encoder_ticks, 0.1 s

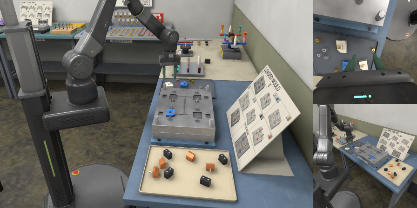R joints -15 42 92 0 47 115, 537 63 111, -1 -1 -100, -99 16 1, 48. Torso joints 505. Base. Camera 104 -1207 687, 23 84 -49, 96 -28 -2
1873,2524,3090,2044,2583,3355,48,505,0,0,2048

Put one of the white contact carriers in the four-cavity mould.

1822,2574,3054,2050,2565,3378,48,504,0,0,2048
